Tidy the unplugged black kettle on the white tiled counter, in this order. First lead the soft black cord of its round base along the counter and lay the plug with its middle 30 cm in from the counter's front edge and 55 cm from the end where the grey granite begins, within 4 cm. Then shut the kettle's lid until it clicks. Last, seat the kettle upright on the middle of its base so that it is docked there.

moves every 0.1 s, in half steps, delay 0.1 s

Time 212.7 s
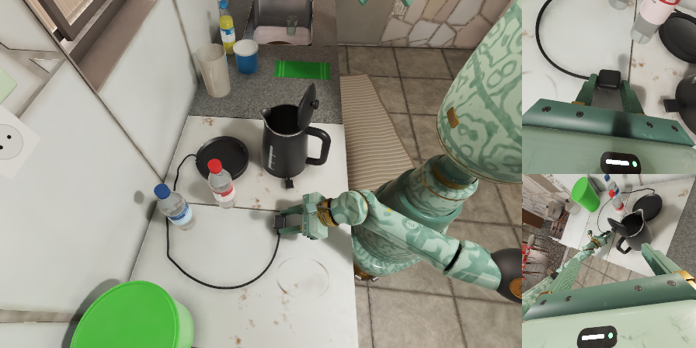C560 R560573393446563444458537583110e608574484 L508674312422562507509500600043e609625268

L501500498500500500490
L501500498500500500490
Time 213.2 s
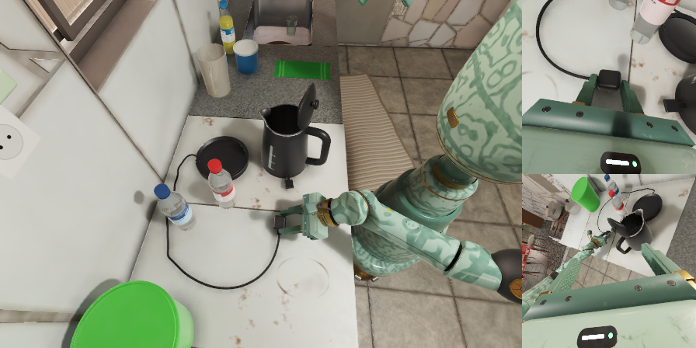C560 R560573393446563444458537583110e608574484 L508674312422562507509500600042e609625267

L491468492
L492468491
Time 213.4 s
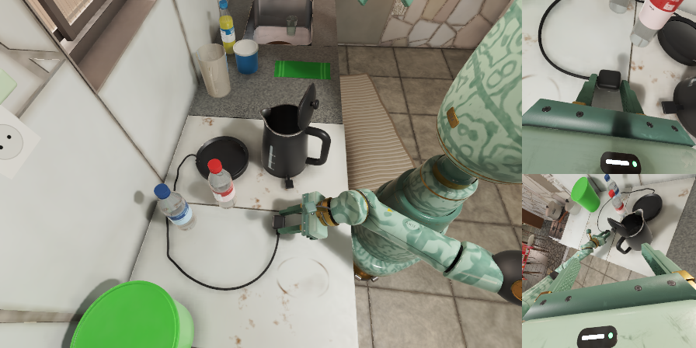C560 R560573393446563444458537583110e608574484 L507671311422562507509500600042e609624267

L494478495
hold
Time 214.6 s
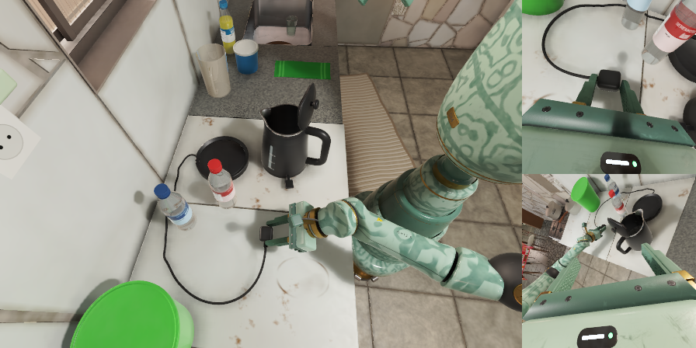C560 R560573393446563444458537583110e608574484 L497668300422562504506500600042e602619264

L428496422500492500500
L434502427500492500500
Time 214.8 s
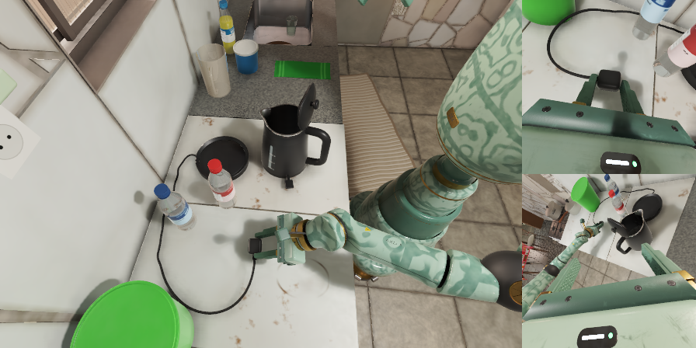C560 R560573393446563444458537583110e608574484 L489668292421562502503500600042e598616265

L446516440500492500500
L464526459
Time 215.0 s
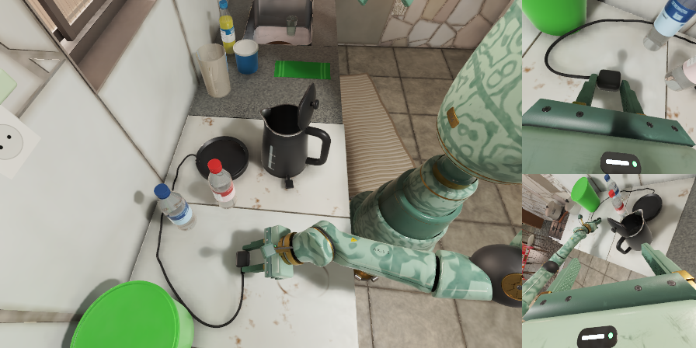C560 R560573393446563444458537583110e608574484 L482668284421562500500500600042e592612267

L483528480
L497520495
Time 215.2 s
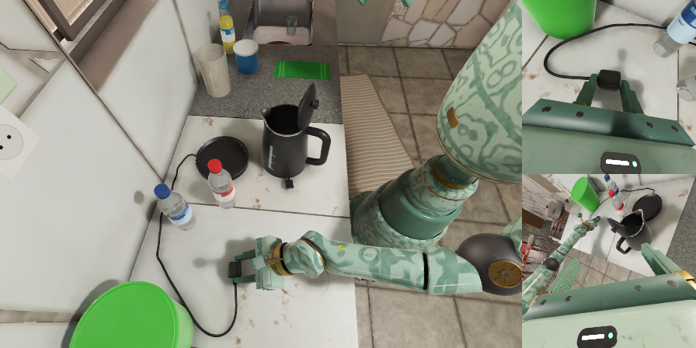C560 R560573393446563444458537583110e608574484 L478671280422562498498500600042e587610271

R503498500 L500510500
L500502500500500500528
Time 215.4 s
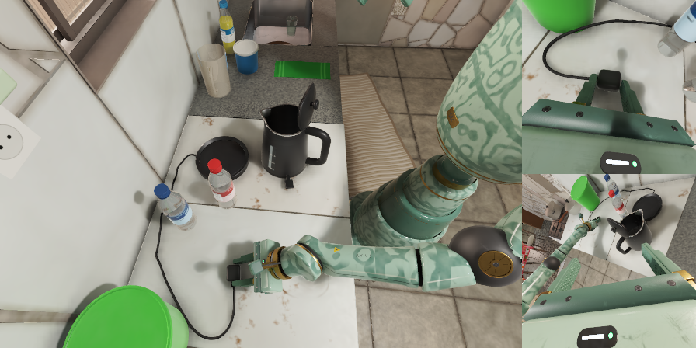C560 R560573393446563444458537583110e608574484 L477674279422562498498500600042e586610273

hold
hold
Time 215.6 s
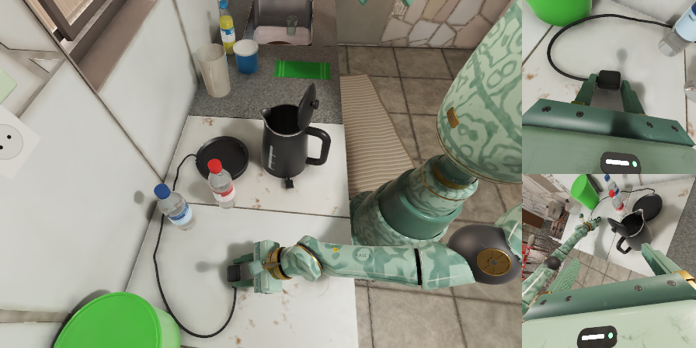C560 R560573393446563444458537583110e608573484 L477674279421562498498500600060e586609274

hold
hold
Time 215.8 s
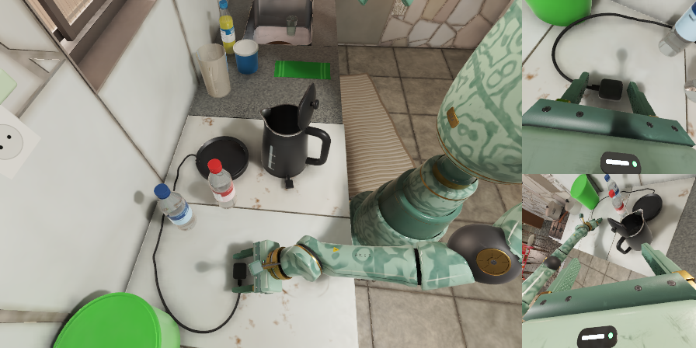C560 R560573393446563444458537583110e608573484 L477674279422562498498500600070e586609274

hold
L510486501
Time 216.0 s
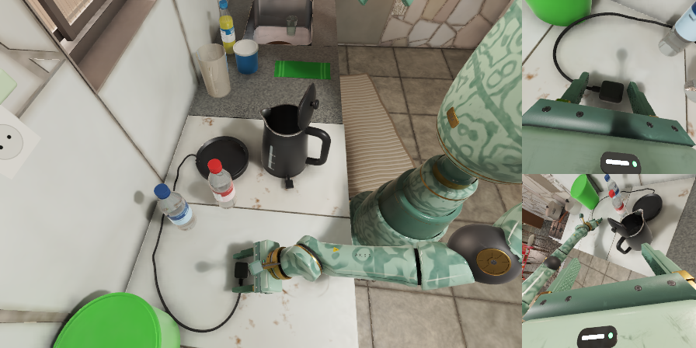C560 R560573393446563444458537583110e608574484 L477674279422562498498500600070e586610274

L518472500
L533448499e544510443
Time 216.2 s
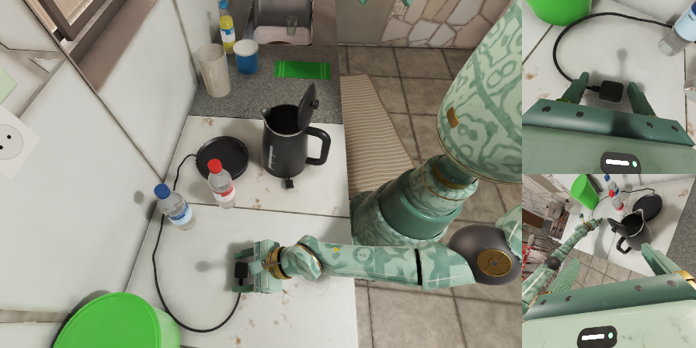C560 R560573393446563444458537583110e608574484 L478673279422562498498500600070e587610272

L543428505502500501487
L553422527502506501500
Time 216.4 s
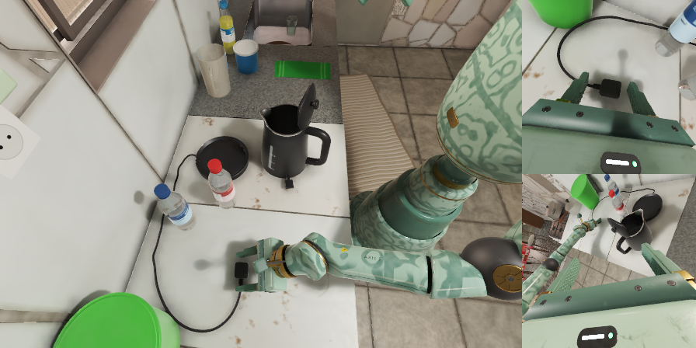C560 R560573393446563444458537583110e608574484 L481668279422562498498500600070e591611267

L555428553500514500474
L555436574498520499500
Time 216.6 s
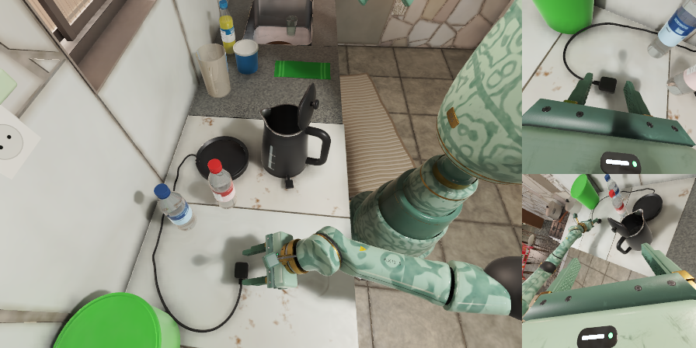C560 R560573392446563444458537583110e608574484 L486660281421562499499500600057e597611259

L556440585500524497483
L558444589500524497500
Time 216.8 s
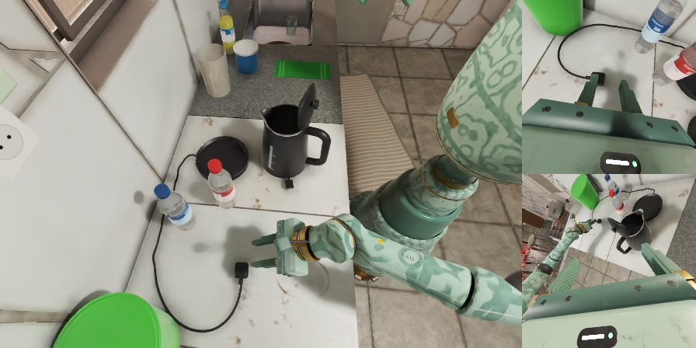C560 R560573393446563444458537583110e608574484 L492653288421562504506501600039e600609255

L557444587500524497485
L556442588501524498500
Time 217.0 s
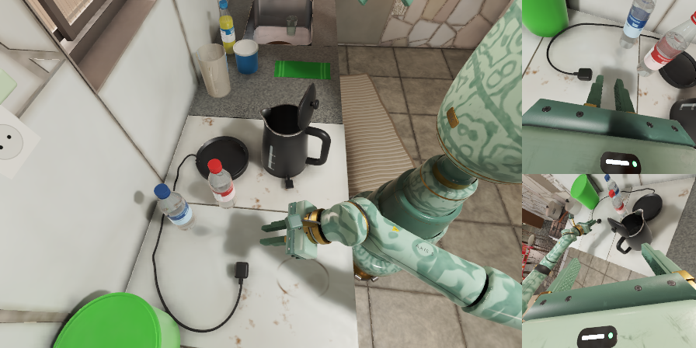C560 R560573393446563444458537583110e608574484 L498647297422562510514501599022e601608252

L556442588501524498495
L558444589500524497500e493496502
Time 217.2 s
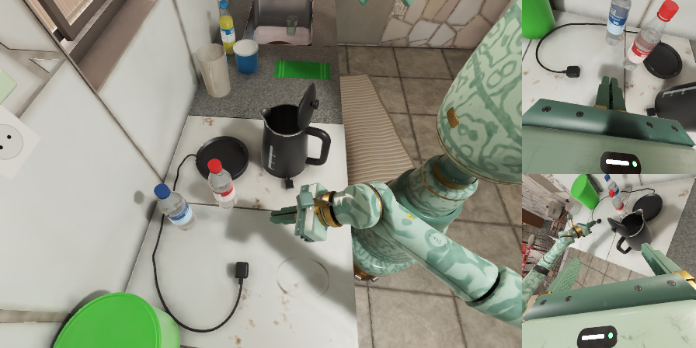C560 R560573392446563444458537583110e608574484 L504641306424562517522501598003e602606251

L558442589500524497500
L558442589501524498500
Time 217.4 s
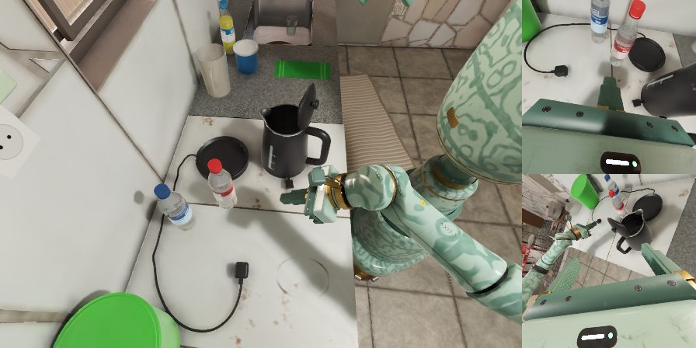C560 R560573393446563444458537583110e608574484 L510635315426563523530501595000e601606251

L558442589501524498500
L555442592500524497500
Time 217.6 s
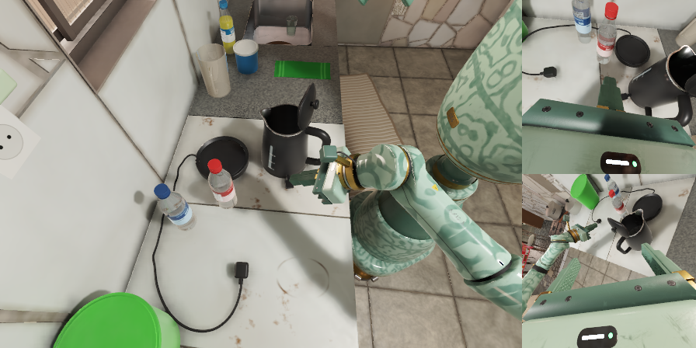C560 R560573393446563444458537583110e608574484 L516629324428563529538501593000e599605252

L552442595500524497500
L545446595500524497500
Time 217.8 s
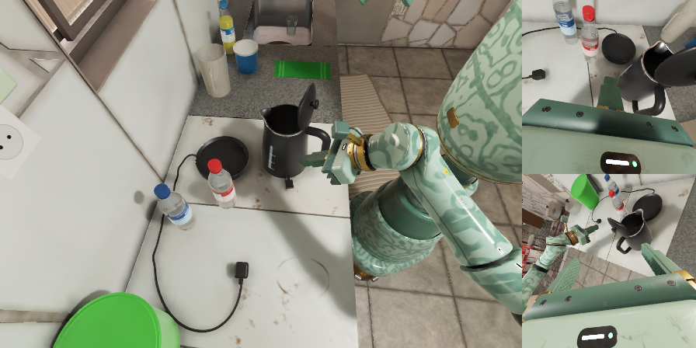C560 R560573392446563444458537583110e608574484 L521623333431563534545501589000e596605254

L539452586501520498500
L528462566501514498500e468502543
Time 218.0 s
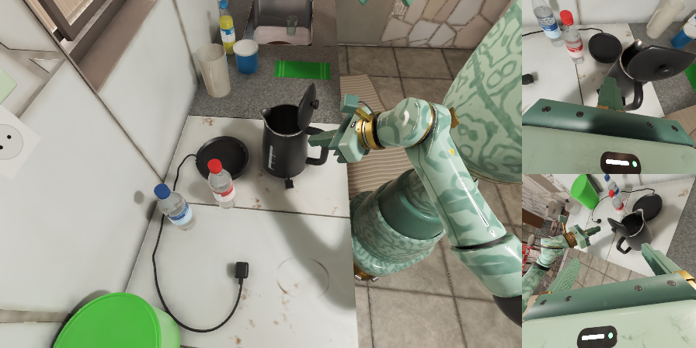C560 R560573393446563444458537583110e608574484 L526617343434564540552501585000e592604258

L516476543500510500500
L509488521500506500500
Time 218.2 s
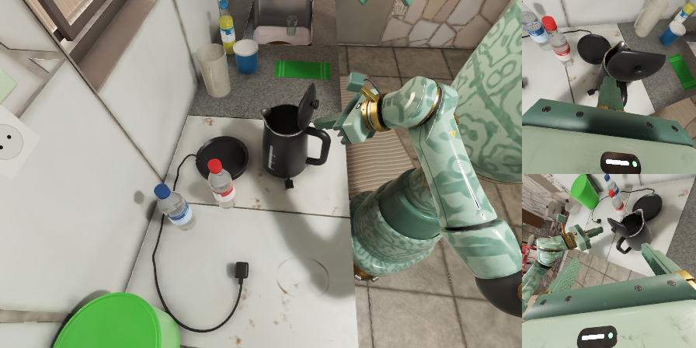C560 R560573393446563444458537583110e608573484 L529613350437564543557500582000e588604263

hold
hold
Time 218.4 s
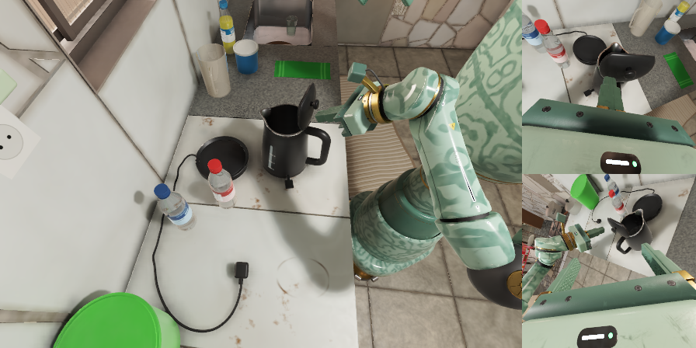C560 R560573393446563444458537583110e608573484 L530612353438564545559500581000e587604265

hold
L489502509
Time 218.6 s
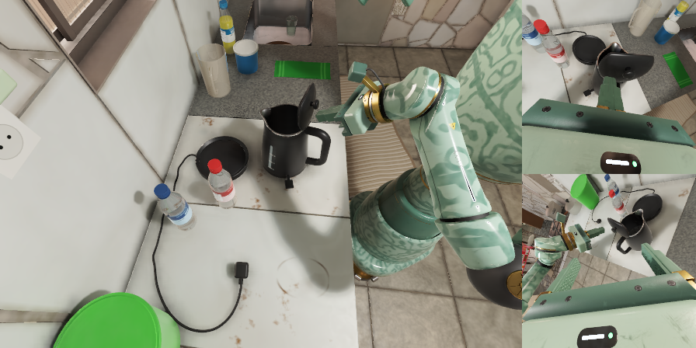C560 R560573393446563444458537583110e608574484 L530612353438564545559500581000e587604265

L477504520
L460510531
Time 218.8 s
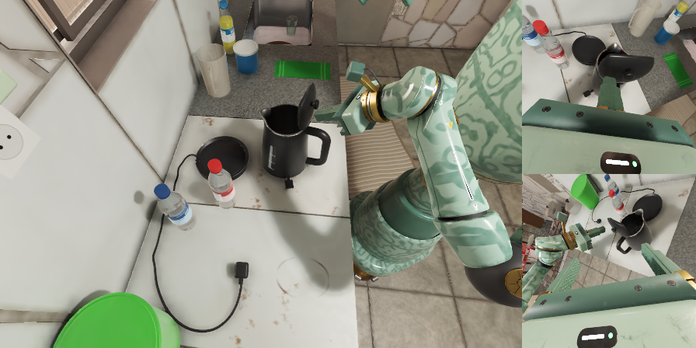C560 R560573392446563444458537583110e608574484 L529612354438564545559500581000e586604266

L446514535500498500500
L437520536
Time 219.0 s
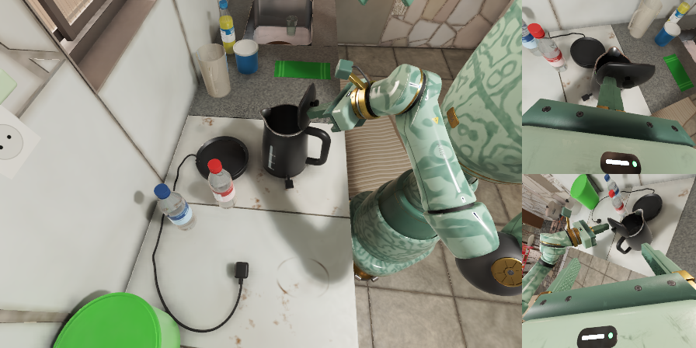C560 R560573393446563444458537583110e608574484 L524614358438564545559500581000e584605269

L439528531
L445540527
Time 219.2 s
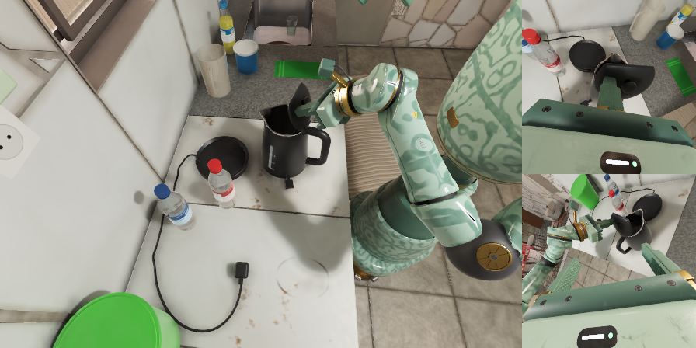C560 R560573393446563444458537583110e608573484 L517616361438565544558500581000e582605274

L454550523
L466554515
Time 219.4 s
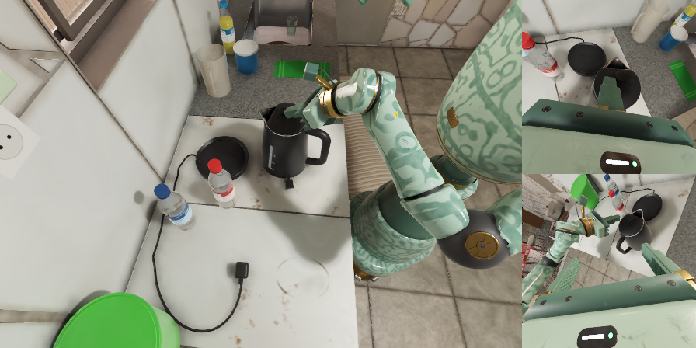C560 R560573393446563444458537583110e608573484 L512621364438565544558500581000e580605278

L478552510
L489540504e511520512
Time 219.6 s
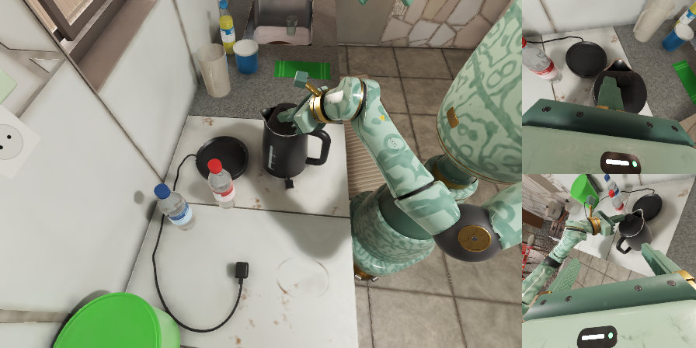C560 R560573393446563444458537583110e608573484 L508626366438565544558500581000e580607281

L497528500
L501516498
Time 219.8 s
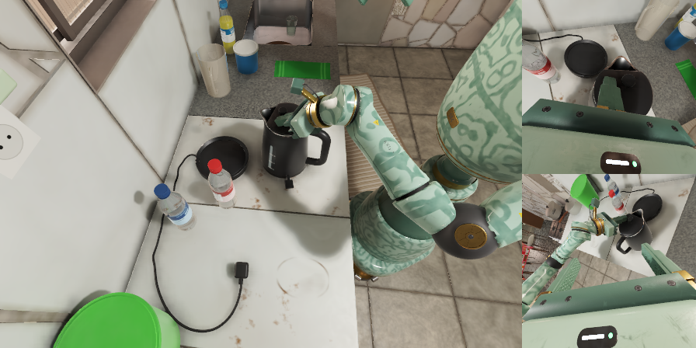C560 R560573393446563444458537583110e608573484 L507630366438564545558500581000e581608283

hold
L500514500
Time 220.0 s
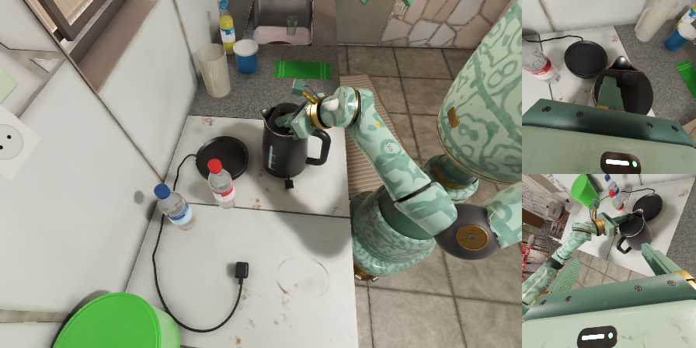C560 R561573392446563444458537583110e608573484 L507630366437563545558500581000e582609283

hold
L500512500
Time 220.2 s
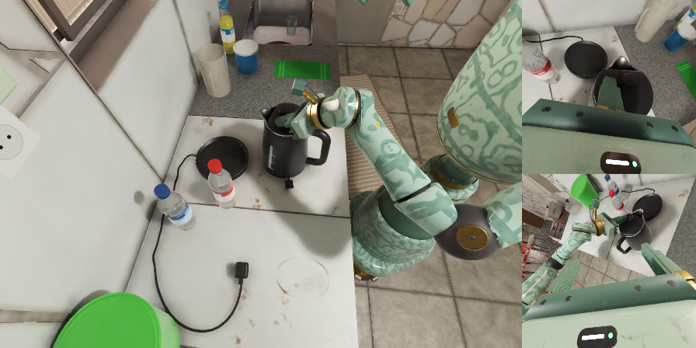C560 R561573392446563444458537583110e608574484 L507630366437563545558500581000e582609283

L504500498
L510484495
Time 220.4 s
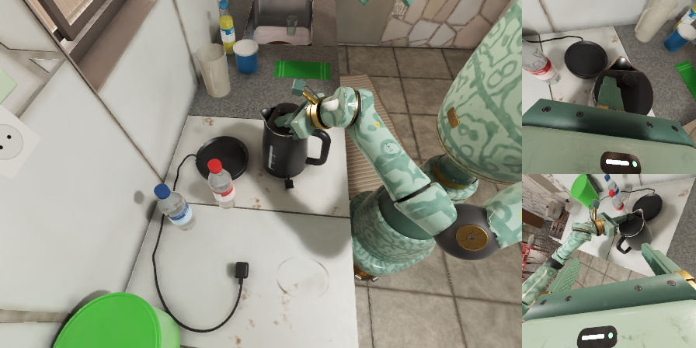C560 R561573393446563444458537583110e608574484 L507630366437563545558500581000e582609283

L521456491
L541436486498498499513
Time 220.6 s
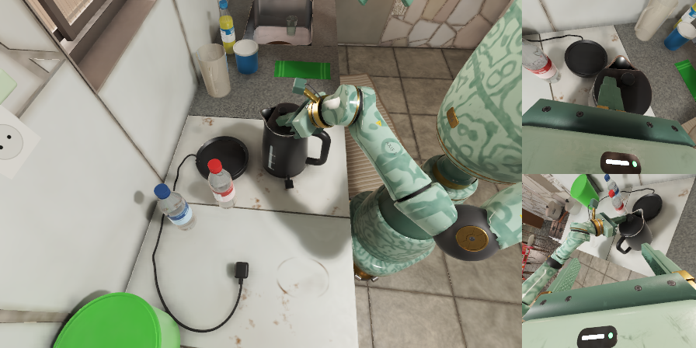C560 R560573393446563444458537583110e608574484 L508628366438564545558500581000e582609282

L571452479500494497500
L596480475498492496539
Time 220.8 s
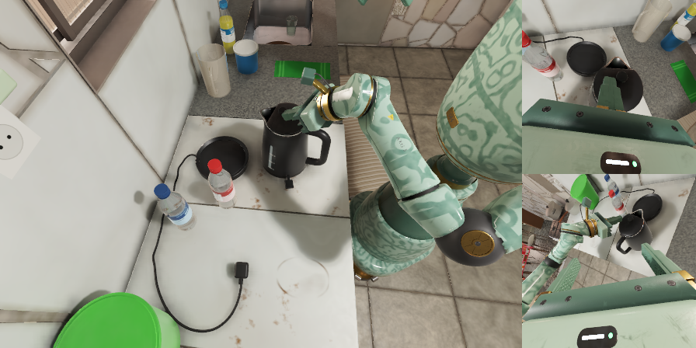C560 R560573393446563444458537583110e608574484 L513621364437564544557500582011e581607280

L607506474498490496500e536526468
L607518474498490496519e541532474
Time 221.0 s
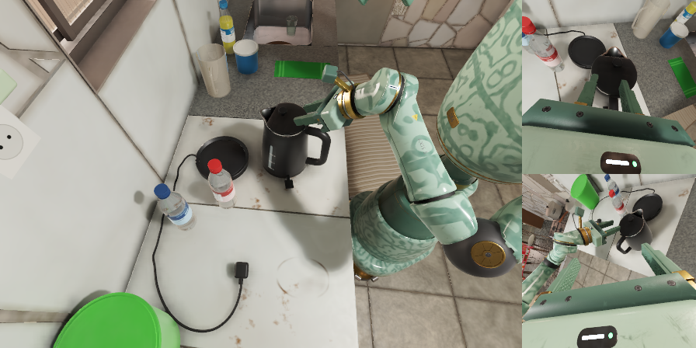C560 R560573393446563444458537583110e608574484 L524620361437565542555500584039e583608276

L606526472497488495500e544534477
L602536474497488495500e545534481
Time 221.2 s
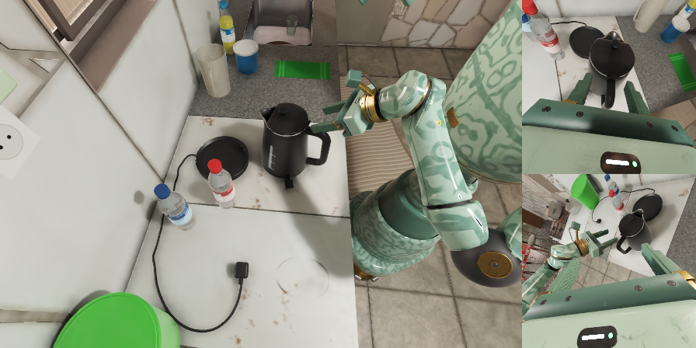C560 R560573393446563444458537583110e608574484 L535622358436566539552499586058e588611273

L578554483495490496500e545536488
L550570491495490496500
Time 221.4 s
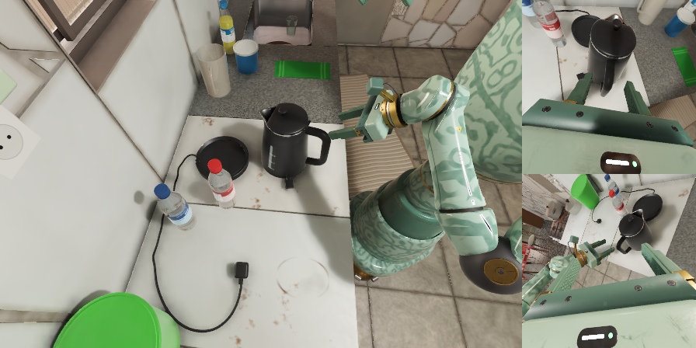C560 R560573393446563444458537583110e608573484 L545626356435567536548499588058e592615271

L521564497497492497500
L503544503
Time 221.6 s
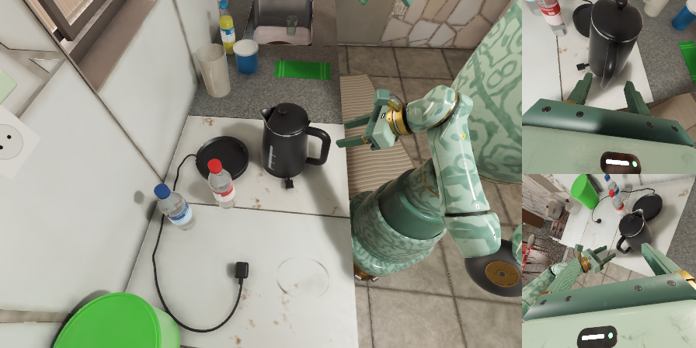C560 R560573393446563444458537583110e608574484 L549634355435569532545500589058e597618270

L497522503500498497500
L500506500
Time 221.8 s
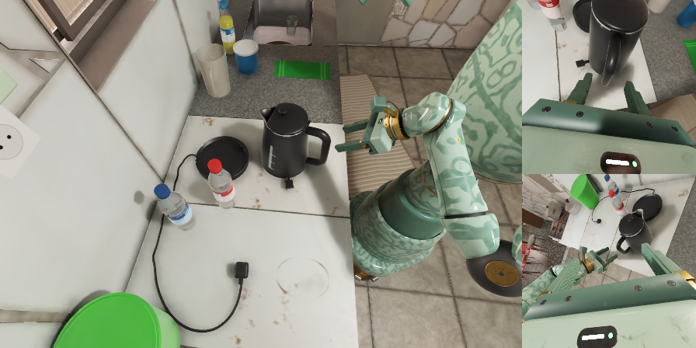C560 R560573393446563444458537583110e608574484 L548637356435569532544500590058e599620270

hold
hold
L492506503
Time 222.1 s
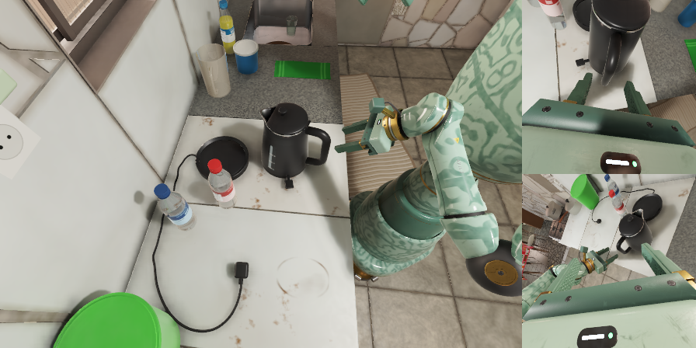C560 R560573393446563444458537583110e608574484 L549638356435570531543500590058e599620270

L481514507500500500496
L466524515
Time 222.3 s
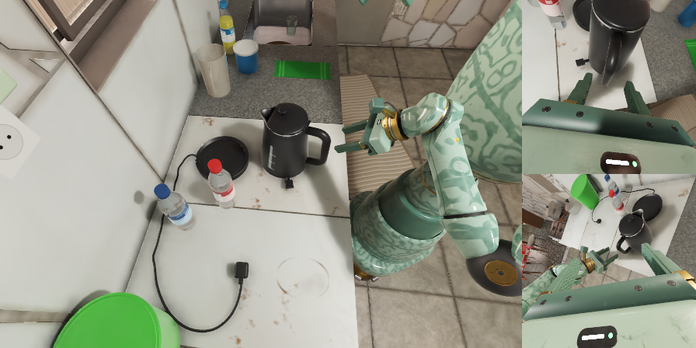C560 R560573393446563444458537583110e608574484 L548638356435570531543500590058e599620271

L452532522499500502497
L445536524
